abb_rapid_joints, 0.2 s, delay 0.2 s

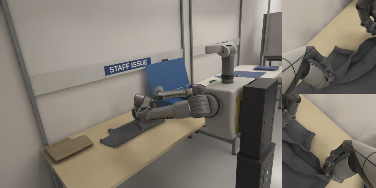R joints 65 29 -59 68 50 -67 44, 817 -125 854, -14 -1 -99, 98 12 -14, 0, tips 18 48 132, 26 60 135, 6 60 135, -11 55 131. L joints 67 22 -58 63 48 -68 43, 819 66 856, -14 2 -99, -98 16 14, 0, tips 18 -48 132, 24 -61 135, 7 -59 135, -11 -55 131. Torso joints 688. Base. Camera -386 999 1549, 74 -61 -29, -66 -75 -11
T_ROB_R: MoveAbsJ [65.4,29.4,-59.3,67.7,49.9,-67.1,43.8], vmax, fine, tool0;
T_ROB_R: g_MoveTo 0.0;
T_ROB_R: Set_thumb [18.3,48.1,131.9];
T_ROB_R: Set_index [25.9,59.8,134.8];
T_ROB_R: Set_middle [6.2,59.8,134.8];
T_ROB_R: Set_ring [-11.0,55.4,131.5];
T_ROB_L: MoveAbsJ [67.3,22.1,-58.0,62.5,47.6,-68.4,42.6], vmax, fine, tool0;
T_ROB_L: g_MoveTo 0.0;
T_ROB_L: Set_thumb [18.3,-47.8,131.9];
T_ROB_L: Set_index [24.2,-61.4,135.4];
T_ROB_L: Set_middle [6.8,-59.5,134.8];
T_ROB_L: Set_ring [-11.3,-55.1,131.2];
Set_torso [688.4];
Set_base [0.0,0.0,0.0];

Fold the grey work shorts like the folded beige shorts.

T_ROB_R: MoveAbsJ [66.5,29.2,-59.2,64.7,55.4,-64.3,31.9], vmax, fine, tool0;
T_ROB_R: Set_thumb [20.2,68.5,121.8];
T_ROB_R: Set_index [22.6,45.6,128.9];
T_ROB_R: Set_middle [5.8,53.0,131.7];
T_ROB_L: MoveAbsJ [68.2,22.1,-57.8,59.8,52.8,-65.3,31.1], vmax, fine, tool0;
T_ROB_L: Set_thumb [20.3,-68.2,121.9];
T_ROB_L: Set_index [21.8,-45.7,129.0];
T_ROB_L: Set_middle [6.1,-52.0,131.4];
Set_base [0.0,-0.2,0.0];
